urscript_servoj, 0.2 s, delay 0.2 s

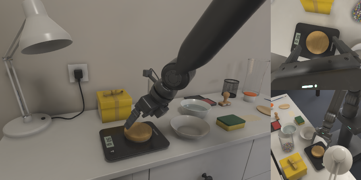R joints -26 20 0 126 -15 -1 15, 558 244 91, 52 25 -82, 43 -90 0, 110. Camera 96 428 372, 89 -32 -33, -33 -94 1
servoj([-0.4528, 0.3410, -0.0068, 2.2034, -0.2562, -0.0134, 0.2542])
rq_move(0)

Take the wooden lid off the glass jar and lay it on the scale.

servoj([-0.3079, 0.1793, 0.1504, 2.2435, -0.2265, 0.1143, 0.2139])
